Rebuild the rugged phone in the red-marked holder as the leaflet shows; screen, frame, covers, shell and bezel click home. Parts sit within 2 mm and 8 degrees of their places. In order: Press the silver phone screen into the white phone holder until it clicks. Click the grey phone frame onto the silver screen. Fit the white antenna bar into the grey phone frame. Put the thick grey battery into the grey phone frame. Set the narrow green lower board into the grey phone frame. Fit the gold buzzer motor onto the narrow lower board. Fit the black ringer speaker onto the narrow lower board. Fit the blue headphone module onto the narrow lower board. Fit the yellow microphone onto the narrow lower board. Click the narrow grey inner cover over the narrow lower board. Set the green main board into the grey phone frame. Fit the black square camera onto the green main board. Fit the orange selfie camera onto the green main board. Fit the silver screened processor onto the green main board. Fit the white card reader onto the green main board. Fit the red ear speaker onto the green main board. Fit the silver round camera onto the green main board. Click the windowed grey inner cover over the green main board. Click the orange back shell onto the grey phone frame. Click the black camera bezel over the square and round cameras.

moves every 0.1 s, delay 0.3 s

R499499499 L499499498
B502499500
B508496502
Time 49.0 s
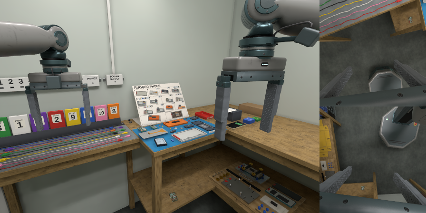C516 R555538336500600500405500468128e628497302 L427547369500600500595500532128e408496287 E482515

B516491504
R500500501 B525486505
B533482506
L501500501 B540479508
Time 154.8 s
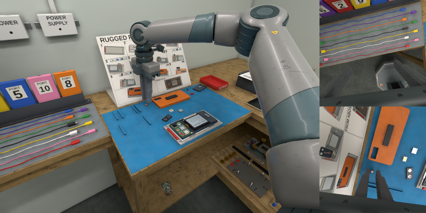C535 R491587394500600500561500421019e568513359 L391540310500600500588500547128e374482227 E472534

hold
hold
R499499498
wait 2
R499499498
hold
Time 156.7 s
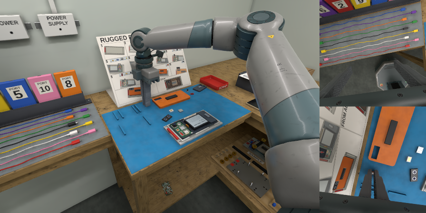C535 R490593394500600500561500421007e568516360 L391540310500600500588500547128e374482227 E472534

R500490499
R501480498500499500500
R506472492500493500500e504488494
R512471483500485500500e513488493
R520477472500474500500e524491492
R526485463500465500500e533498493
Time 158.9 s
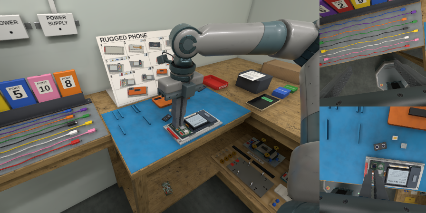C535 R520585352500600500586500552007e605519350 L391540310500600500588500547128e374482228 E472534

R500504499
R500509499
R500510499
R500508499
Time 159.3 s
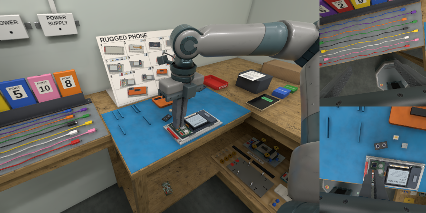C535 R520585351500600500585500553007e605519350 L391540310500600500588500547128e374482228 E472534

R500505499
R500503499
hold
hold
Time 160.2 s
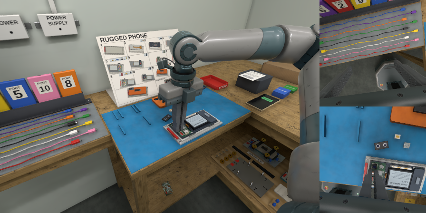C535 R520589351500600500585500553017e605521350 L391540310500600500588500547128e374482228 E472534

R501481504500507500500
R502483509500514500515
R504488516500524500500e501494497
R505493522500532500500e502495497
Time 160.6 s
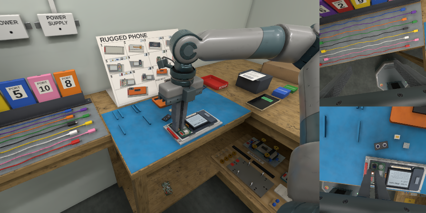C535 R520588351500600500585500553011e605521350 L391540310500600500588500547128e374482228 E472534

R506496526500538500500e502497498
R506497528500540500500e501498499
R507498529500541500500e500500500
R507499529501540500500e499499500
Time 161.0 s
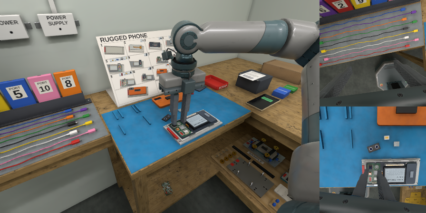C535 R521583355500600500592500538026e606519349 L391540310500600500588500547128e374482228 E472534

R507499528501540500500e498498500
R506499528501540500500e497498501
R506499528500541500500e496498501
R506499529500541500500e495498502
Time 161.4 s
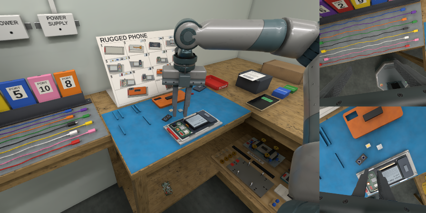C535 R523583365500600499600500490026e607519348 L391540310500600500588500547128e374482228 E472534

R506499529500541500500e494497502
R506500528501539499500
R505507524501535499500
R505514519501528499500
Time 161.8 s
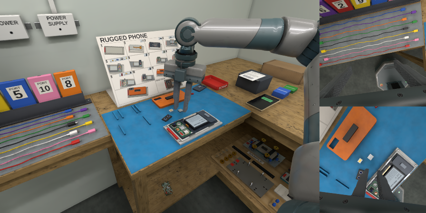C535 R525583374500600499586500448026e606518348 L391540310500600500588500547128e374482228 E472534

R503514512501518500500
R502509506
hold
hold
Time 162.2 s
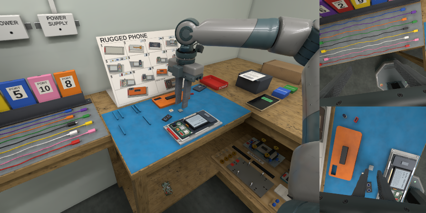C535 R527585382500600500559500419026e605518349 L391540310500600500588500547128e374482228 E472534

hold
R500507499500501500500
R500514500
R500516500
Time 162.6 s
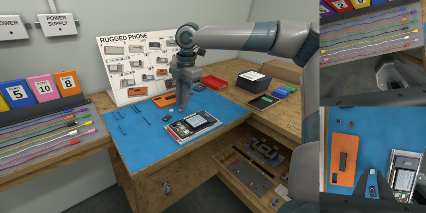C535 R527587384500600500552500415026e605519349 L391540310500600500588500547128e374482228 E472534

R500512500
R500507499
R500503498500500500484
hold
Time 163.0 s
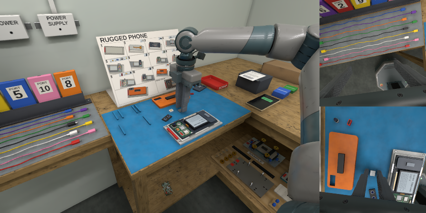C535 R527591384500600500552500414026e605521350 L391540310500600500588500547128e374482228 E472534

R500499499
hold
R500497499
R500489499
R500479496e498489497
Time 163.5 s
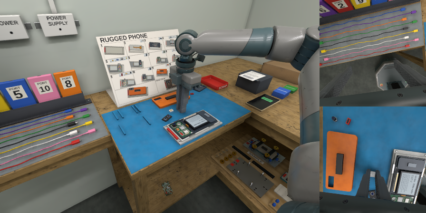C535 R527593384500600500552500414015e605522350 L391540310500600500588500547128e374482228 E472534

R499473484
R498472467
R497478445500499500500
R496485430e510489489
R496498428e508492491
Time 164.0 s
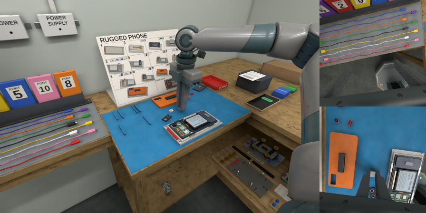C535 R527588383500600500552500414015e605519349 L391540310500600500588500547128e374482228 E472534

R496507438
R498510458
R499507477
hold
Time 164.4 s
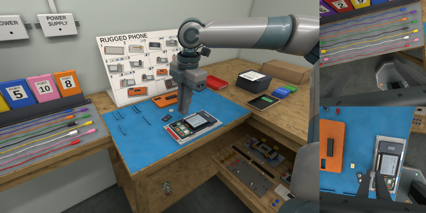C535 R526583365500600501552501415015e609516346 L391540310500600500588500547128e374482228 E472534

hold
hold
hold
R500504499
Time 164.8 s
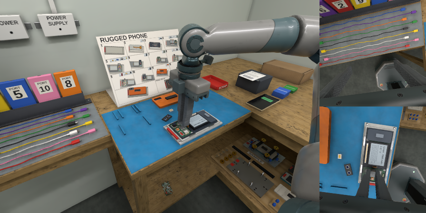C535 R525585355500600500552500415015e610516345 L391540311500600500588500547128e374482228 E472534

R500509499
R501510499
R501508499
R501505499
R500503499
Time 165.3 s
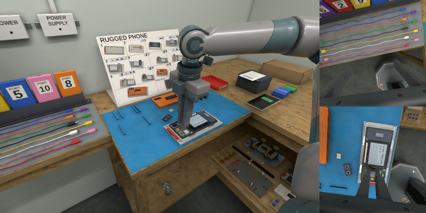C535 R525587355500600500552500415015e610516345 L391540310500600500588500547128e374482228 E472534

hold
hold
hold
R500500499500499500510
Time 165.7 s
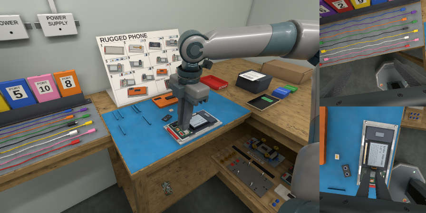C535 R525589355500600500552500415015e610517346 L391540310500600500588500547128e374482228 E472534

R500500499500499500503
R500496499
R500488499
R499482501501504499500
R498481505501510499500
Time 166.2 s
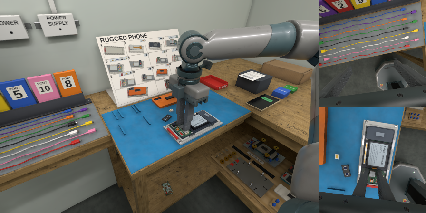C535 R525589355500600500553500415023e610517346 L391540311500600500588500547128e374482228 E472534

R497485511502519497508e487485501
R495490517502528496500e483484503
R494494521502535495500e477483505
R494496523501538495500e475484506
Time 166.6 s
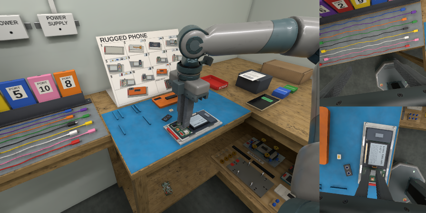C535 R525585355500600500550500413018e609516346 L391540310500600500588500547128e374482228 E472534

R494497524501539494500
R494498524500540494500
R493498524500540494500
R493499524500540494500
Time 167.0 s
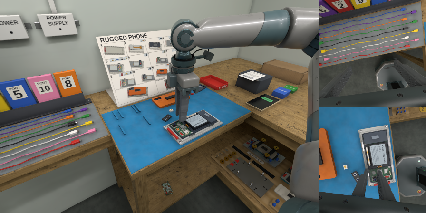C535 R524583361505600501519500402026e604511346 L391540311500600500588500547128e374482228 E472534

R493498524499539494500e472491507
R494499524498540495500e473494508
R494498524498540495500e476504511
R494499524497540495500e478509513
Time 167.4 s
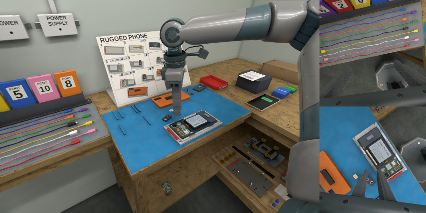C535 R521583369511599496476499403026e596507349 L391540310500600500588500547128e374482228 E472534

R494503522497536496500
R495512519497531497500
R496515513498523498500
R498512507
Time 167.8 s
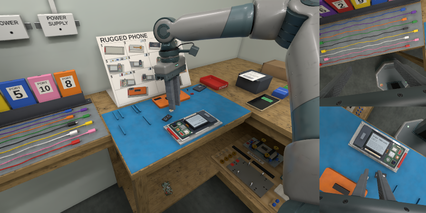C535 R519582377514598488437499423026e588507352 L391540310500600500588500547128e374482228 E472534

hold
hold
hold
hold
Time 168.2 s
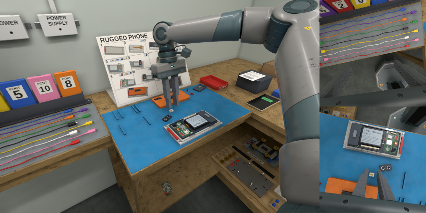C535 R518586382512597481417500444026e584510354 L391540310500600500588500547128e374482227 E472534

R500507499
R500513499
R500516499
R501512500
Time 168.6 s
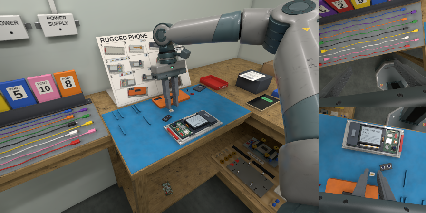C535 R518587382512597481416500445026e584511355 L391540310500600500588500547128e374482227 E472534

R500507499
R500503499
hold
hold
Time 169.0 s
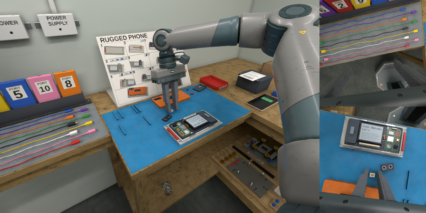C535 R518591382512597481416500445026e584513355 L391540310500600500588500547128e374482227 E472534

R500499499500500500484
hold
hold
hold
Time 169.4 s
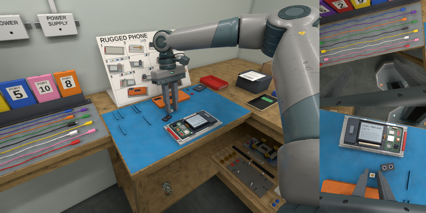C535 R518592382512597481416500445023e584513356 L391540310500600500588500547128e374482227 E472534

R501497499
R501489499
R501479497
R504473487
R508472474
R514478457500501500500
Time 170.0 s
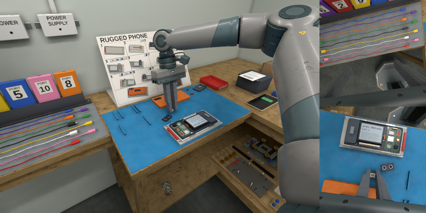C535 R518591382512597481416500445015e584513356 L391540310500600500588500547128e374482227 E472534

R517484443
R520491434500502500500e535496483
R521497431e534497483
R519505437499502499500e528500486
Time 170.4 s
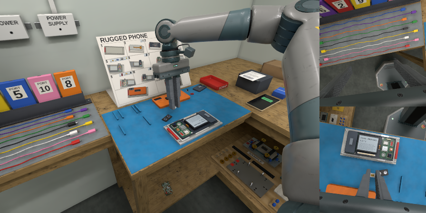C535 R520583374512598482416500445015e589510353 L391540310500600500588500547128e374482227 E472534

R516511448e522504491
R511511466e514504495
hold
hold
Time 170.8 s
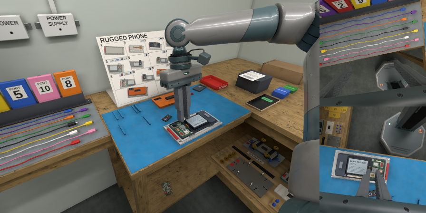C535 R526582354512598482415500447015e600508347 L391540310500600500588500547128e374482228 E472534

hold
hold
hold
R500504499
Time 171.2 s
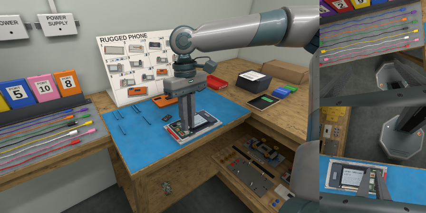C535 R528585348512597481415500447015e603509346 L391540311500600500588500547128e374482228 E472534

R500509499
R500510499
R500508499
R500505499
R500504499
hold
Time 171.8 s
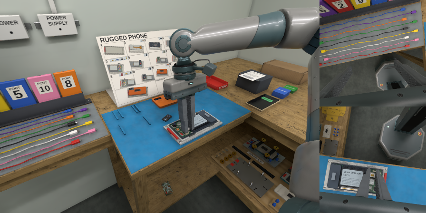C535 R528587348512597481415500447015e603510346 L391540310500600500588500547128e374482228 E472534

hold
hold
R500500499500500500510
R500500499500500500503
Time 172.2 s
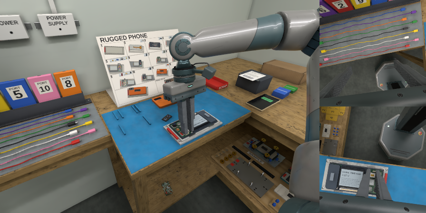C535 R528588348512597481415500447015e603511347 L391540310500600500588500547128e374482228 E472534

R501496499
R501488499
R502482507501501501500
R505482521502503501500
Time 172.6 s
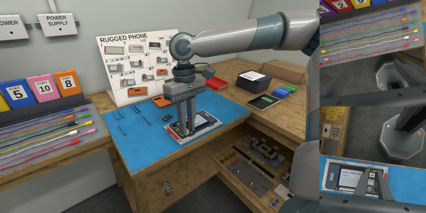C535 R528588348512597481415500447018e603511347 L391540310500600500588500547128e374482228 E472534

R510486542504506502508
R514491564505510503500e507507499
R518495579506512503500e506509501
R520497587507513503500e500508504
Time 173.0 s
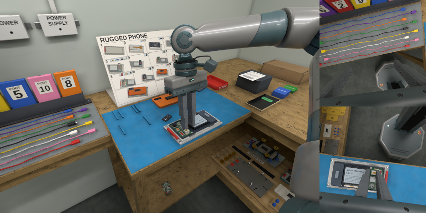C535 R529584352511598482414500449018e604510346 L391540310500600500588500547128e374482228 E472534

R521499590508513503500e497515509
R521500592509513503500e492518513
R521500592509513502500
R522501592509514502500
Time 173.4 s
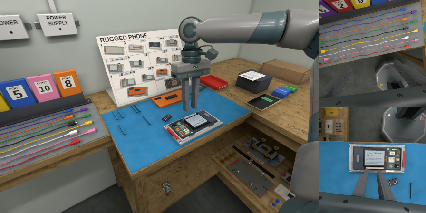C535 R534582376505599486408499460026e606513346 L391540310500600500588500547128e374482228 E472534

R520505585509513501500
R517513573508511501500
R513516553507508500500
R507512531
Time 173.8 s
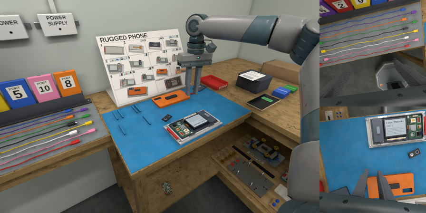C535 R541583404501600493404499473026e603517350 L391540310500600500588500547128e374482227 E472534

hold
hold
hold
hold
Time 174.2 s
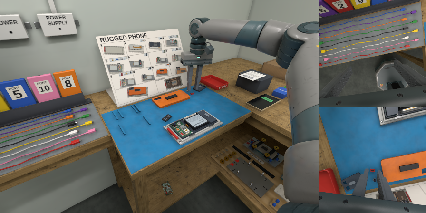C535 R545587421500600499402500482026e597521354 L391540310500600500588500547128e374482227 E472534

hold
R500506500500499500500e497500501
R500512500500498500500
R500515499
R499512499500498500500
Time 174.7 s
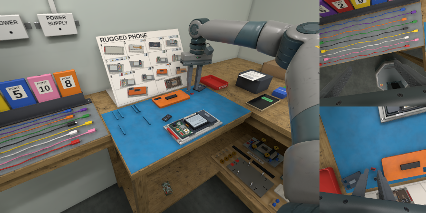C535 R545587421500600500402500482026e597521354 L391540310500600500588500547128e374482227 E472534

R500507499
R500503499500499500486
R500500499
hold
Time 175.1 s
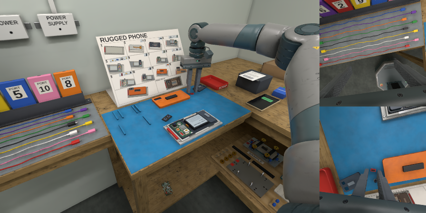C535 R545591422500600500402500480026e597522354 L391540310500600500588500547128e374482227 E472534

hold
R500497499501500500496
R500489498
R499479497501499500500
R497472488500493500500
R493472477500485499500
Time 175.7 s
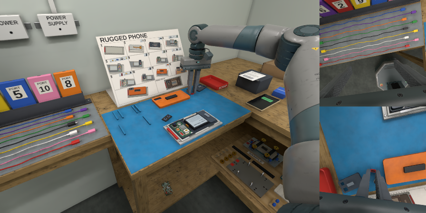C535 R545592422500600500402500479015e597523355 L391540310500600500588500547128e374482227 E472534

R489477463500474499500e512489490
R486484451500466499500e516491489
R484491444500461499500
R482495440500458498500
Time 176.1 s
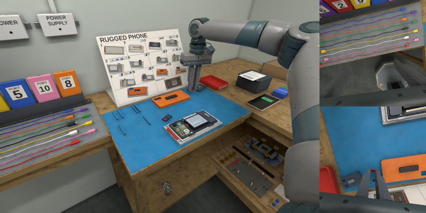C535 R544586419500600500404500474015e599520353 L391540310500600500588500547128e374482227 E472534

R482498439500457498500
R482499438501456499500
R482499438501457499500e513500492
R482499438501457499500e510498493
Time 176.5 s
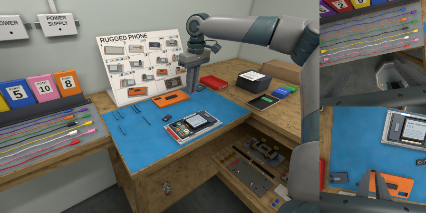C535 R539582404501600502421502439015e605518349 L391540310500600500588500547128e374482228 E472534

R482499439500457499500e506497495
R482499439500456499500e505497496
R482499439500456500500
R482499438501456500500
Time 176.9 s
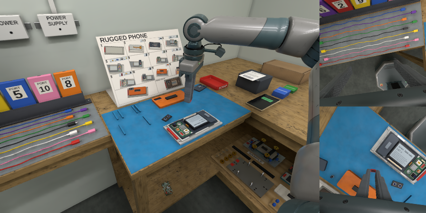C535 R534582387502600504452505413015e610519346 L391540310500600500588500547128e374482228 E472534

R482499438501457500500
R482500440501458500500
R484506447500463500500e492497504
R487512456500469501500e493500504
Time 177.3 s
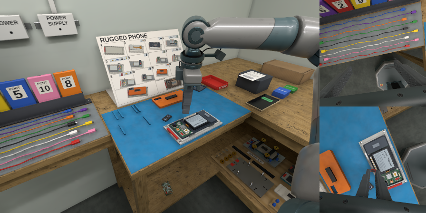C535 R528582366500600507503507400015e611518345 L391540310500600500588500547128e374482228 E472534

R492511471499480501500e495500503
R496507484
hold
hold
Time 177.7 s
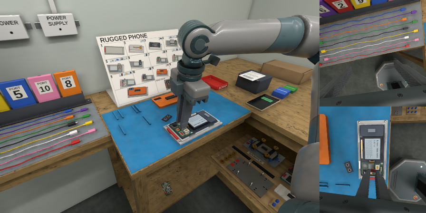C535 R523583351498600508540508409015e609517346 L391540311500600500588500547128e374482228 E472534

hold
hold
R500504499501499500500
R500508499
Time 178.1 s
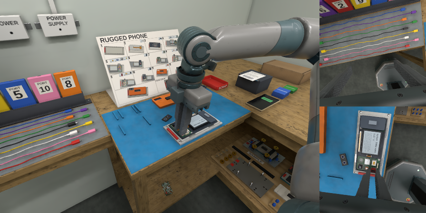C535 R522585346496600506551508415015e609517346 L391540311500600500588500547128e374482228 E472534

R500509499
R500507499
R500505500
R501504499
hold
